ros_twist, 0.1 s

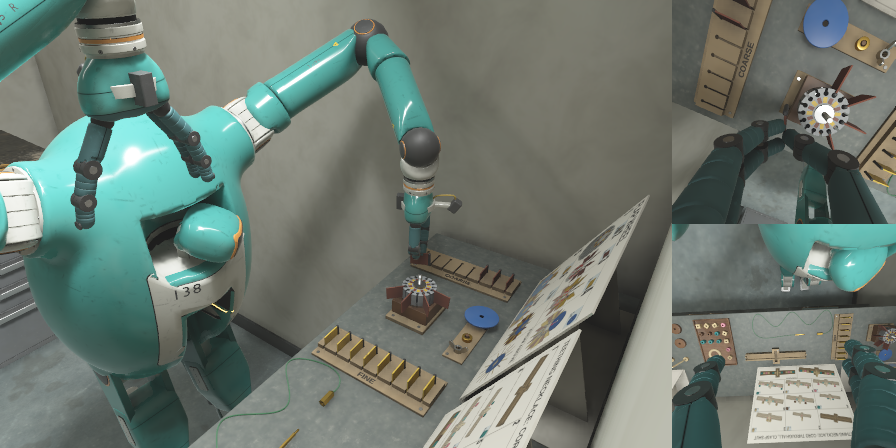R 270 -140 436, 0 1 -100, 0 100 1, 126, tips 0 -75 146, 12 74 147, -12 74 147. L 349 373 119, 0 8 -100, 35 -93 -7, 0, tips 0 7 144, 12 -6 146, -12 -6 146. Base. Camera 742 -399 660, -54 69 -48, 79 61 -2

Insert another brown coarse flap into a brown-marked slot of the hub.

right_twist: {linear: {x: 0.000, y: 0.000, z: 0.000}, angular: {x: 0.00, y: 0.00, z: 0.00}}
right_gripper: {position: 0.126}
right_thumb: {thumb_x: 0.000, thumb_y: 0.000, thumb_z: 0.000}
right_index: {index_x: 0.000, index_y: 0.000, index_z: 0.000}
right_middle: {middle_x: 0.000, middle_y: 0.000, middle_z: 0.000}
left_twist: {linear: {x: -0.056, y: -0.109, z: -0.020}, angular: {x: 0.01, y: 0.02, z: -0.95}}
left_gripper: {position: 0.000}
left_thumb: {thumb_x: 0.000, thumb_y: 0.000, thumb_z: 0.000}
left_index: {index_x: 0.000, index_y: 0.000, index_z: 0.000}
left_middle: {middle_x: 0.000, middle_y: 0.000, middle_z: 0.000}
cmd_vel: {linear: {x: 0.000, y: 0.000}, angular: {z: 0.00}}
